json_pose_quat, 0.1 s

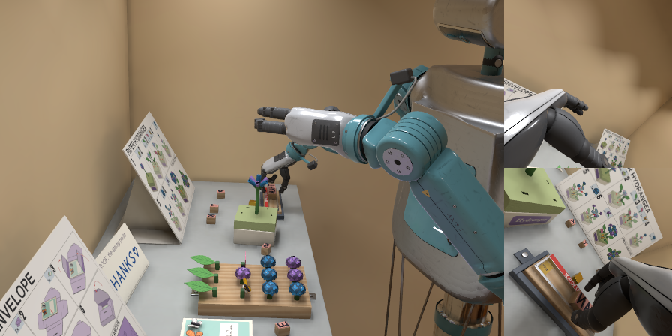R 250 -649 60, -7 -26 -96, 96 -28 1, 24, tips 15 20 124, 15 74 126, 6 43 74. L 496 131 498, -19 -97 -13, -98 19 1, 96, tips 15 12 123, 21 -106 124, 4 -106 125. Base. Camera 825 931 705, -29 -90 -32, -96 29 4
{"right": {"position": [0.250, -0.649, 0.060], "rotation": [0.083, 0.794, 0.593, -0.104], "gripper": 0.024, "thumb": [0.015, 0.020, 0.124], "index": [0.015, 0.074, 0.126], "middle": [0.006, 0.043, 0.074]}, "left": {"position": [0.496, 0.131, 0.498], "rotation": [0.512, 0.482, -0.577, 0.416], "gripper": 0.096, "thumb": [0.015, 0.012, 0.123], "index": [0.021, -0.106, 0.124], "middle": [0.004, -0.106, 0.125]}, "base": [0.000, 0.000, 0.000]}

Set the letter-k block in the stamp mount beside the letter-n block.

{"right": {"position": [0.251, -0.649, 0.080], "rotation": [0.091, 0.795, 0.592, -0.098], "gripper": 0.025, "thumb": [0.015, 0.019, 0.124], "index": [0.015, 0.075, 0.126]}}
